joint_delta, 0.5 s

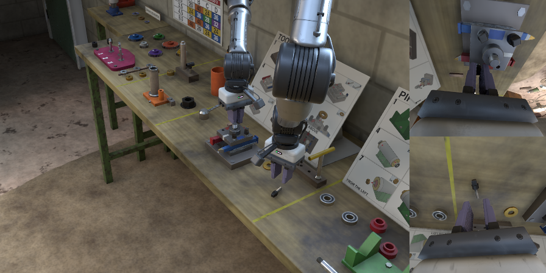R joints -39 27 -36 95 -5 -50 32, 1 -220 58, 0 0 -100, -25 97 0, 24. L joints 31 8 -134 96 18 -70 -149, 34 31 102, 0 0 -100, -99 15 0, 10. Torso joints 710. Base. Camera -717 -904 818, 47 69 -55, 82 -57 -1

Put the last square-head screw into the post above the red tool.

L501500500501500499500512 B500500500
